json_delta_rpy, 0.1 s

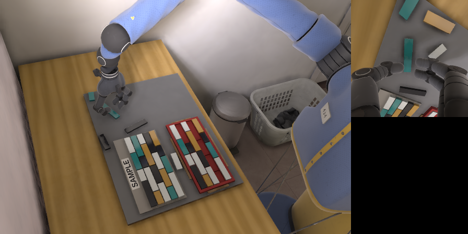R 872 -227 42, -1 0 -100, -69 -72 0, 24, tips 0 -24 159, 15 22 160, -15 22 160. Base. Camera 742 637 1033, -9 -64 -76, -100 3 9

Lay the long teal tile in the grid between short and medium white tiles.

{"arm": {"position": {"x": 3.6, "y": -1.3, "z": -1.4}, "rotation": {"roll": 0.0, "pitch": -0.1, "yaw": 0.7}}}
